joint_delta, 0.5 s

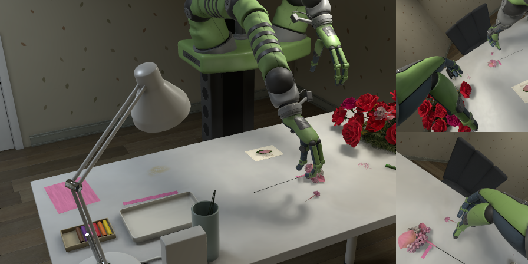R joints -4 74 -33 45 35 26 -31, 907 -306 79, 2 0 -100, 100 5 2, 34, tips 15 16 147, 23 65 144, 7 65 144. L joints -50 49 -27 93 -41 24 65, 668 -74 239, 0 0 -100, -100 0 0, 118, tips 15 27 141, 23 -110 144, 6 -110 144. Torso joints 475. Camera 1891 -1035 776, -83 35 -43, 40 91 -4

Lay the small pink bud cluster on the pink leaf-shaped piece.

R552563527362497537471499t500500500i500500500m500500500 L500500501500500501499500
